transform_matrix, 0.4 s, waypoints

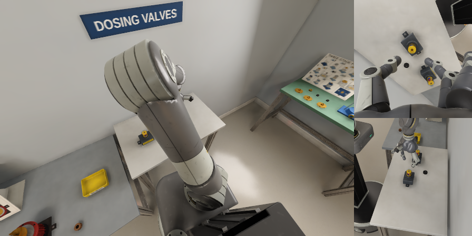R 507 -52 186, 1 0 -100, -88 48 -1, 60, tips 0 -42 176, 30 123 158, 0 41 178, -30 119 162. Camera 10 130 816, 57 -22 -79, -36 -93 0
matrix: -0.484 -0.875 0.009 0.507 -0.875 0.484 0.004 -0.052 -0.008 -0.006 -1.000 0.186; gripper: 0.060; thumb: 0.000 -0.042 0.176; index: 0.030 0.123 0.158; middle: 0.000 0.041 0.178; ring: -0.030 0.119 0.162

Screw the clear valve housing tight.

matrix: -0.478 -0.879 0.003 0.504 -0.879 0.478 0.003 -0.050 -0.004 -0.002 -1.000 0.206; gripper: 0.061; thumb: 0.000 -0.043 0.176; index: 0.030 0.125 0.157; ring: -0.030 0.122 0.159
